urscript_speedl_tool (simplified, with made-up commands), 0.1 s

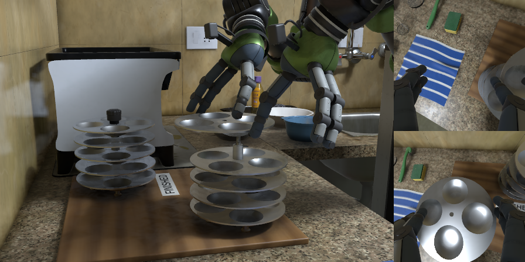R 33 125 747, -43 83 -34, -47 11 87, 124, tips 0 -70 145, 12 69 146, -12 71 146. L 126 131 594, -31 89 -33, -52 13 85, 119, tips 0 68 146, 12 -68 147, -12 -68 147. Camera 1188, 0 22 98, 100 0 0

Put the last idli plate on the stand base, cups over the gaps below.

right: speedl(in_tool([-0.046, 0.002, 0.037, 0.00, 0.00, 0.00]), a=5)
right: rq_move(35)
right: set_thumb([0.000, 0.000, 0.000])
right: set_index([0.000, 0.000, 0.000])
right: set_middle([0.000, 0.000, 0.000])
left: speedl(in_tool([-0.046, -0.002, 0.040, 0.00, 0.00, 0.00]), a=5)
left: rq_move(1)
left: set_thumb([0.000, 0.013, 0.005])
left: set_index([0.000, 0.000, 0.000])
left: set_middle([0.000, 0.000, 0.000])
